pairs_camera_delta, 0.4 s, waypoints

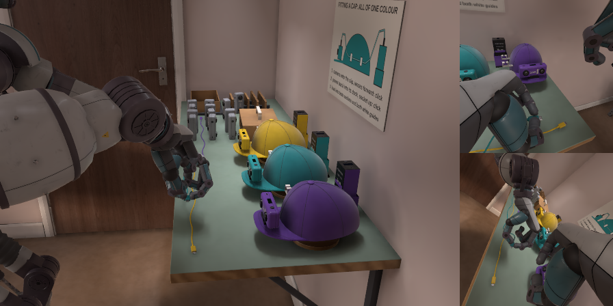R -86 64 815, 29 85 44, 19 -50 84, 10, tips 24 37 133, 26 80 135, 9 55 93. L -102 117 973, 2 98 -21, -100 2 -2, 0, tips 24 -44 133, 27 -70 136, 9 -56 79. Base. Camera 573, 0 -92 -39

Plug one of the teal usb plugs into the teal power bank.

R: position x=-42 y=-7 z=+100 rotation rx=+6.5 ry=+7.7 rz=+10.1 grip=-1 thumb thumb_x=+0 thumb_y=+0 thumb_z=+0 index index_x=+0 index_y=+0 index_z=+0 middle middle_x=-1 middle_y=+0 middle_z=+0 | L: position x=+21 y=-96 z=+34 rotation rx=+0.0 ry=+6.5 rz=+2.8 thumb thumb_x=+1 thumb_y=-5 thumb_z=-2 index index_x=+1 index_y=+6 index_z=-3 middle middle_x=+0 middle_y=+0 middle_z=+0 | base forward=+0 left=+0 turn_left=+0.0
